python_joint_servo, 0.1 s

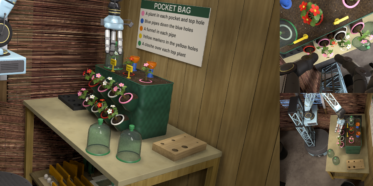R joints -12 21 -51 112 20 56 74, 547 -284 416, 0 0 -100, -55 -84 0, 42, tips 0 -34 176, 30 124 157, 0 31 178, -30 125 157. Torso joints 521. Camera -540 -1615 682, 68 68 -27, 72 -68 11
arm.servo_j([-0.206, 0.369, -0.891, 1.954, 0.351, 0.977, 1.296])
arm.gripper.move(0.042)
arm.move_thumb(0.000, -0.034, 0.176)
arm.move_index(0.030, 0.124, 0.157)
arm.move_middle(0.000, 0.031, 0.178)
arm.move_ring(-0.030, 0.125, 0.157)
torso.move(0.521)

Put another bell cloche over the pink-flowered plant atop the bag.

arm.servo_j([-0.099, 0.388, -0.876, 2.014, 0.377, 0.903, 1.156])
